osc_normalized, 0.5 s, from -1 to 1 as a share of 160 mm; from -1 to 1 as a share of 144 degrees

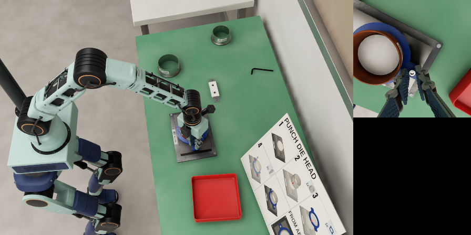R 561 -22 66, 0 1 -100, 73 -68 0, 16. Base. Camera 561 -768 1446, -4 53 -85, 100 -5 -8

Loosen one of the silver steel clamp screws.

[0.000, 0.001, 0.001, -0.001, 0.001, -0.010, 0.92, 0.000, 0.000, 0.000]
